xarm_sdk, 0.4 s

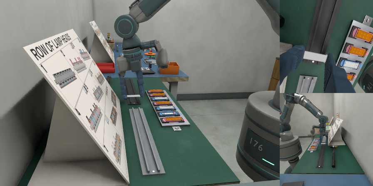R 484 -306 34, -19 6 -98, -95 26 19, 49. Base. Camera 783 357 310, -39 -85 -35, -91 40 2
arm.set_servo_cartesian([484.1, -305.9, 33.7, 168.8, 0.4, -105.6])
arm.set_gripper_position(458)
base.move(0.0, 0.0, 0.0)

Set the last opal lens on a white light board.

arm.set_servo_cartesian([481.3, -299.7, 46.5, 168.9, 0.1, -105.6])
arm.set_gripper_position(446)
base.move(0.0, -0.2, 0.0)
